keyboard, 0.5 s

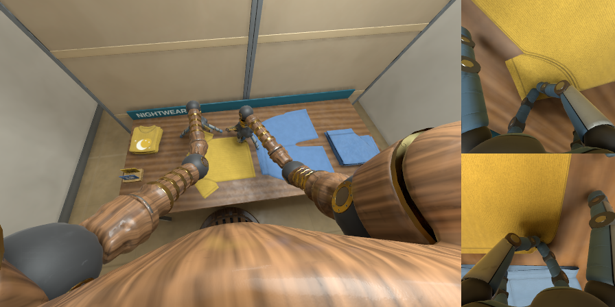R 88 952 591, 0 100 0, 59 0 81, 0, tips 0 -8 176, 127 0 172, 0 10 175, -127 0 172. L -213 951 630, 0 100 0, 15 0 -99, 0, tips 0 9 178, 145 0 158, 0 -11 178, -145 0 159. Base. Camera 970, 0 89 45, 100 0 0

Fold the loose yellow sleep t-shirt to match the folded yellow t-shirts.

R> index -5 0 3 ring 9 0 3 L> r2 s1 thumb 0 -7 1 middle 0 8 2
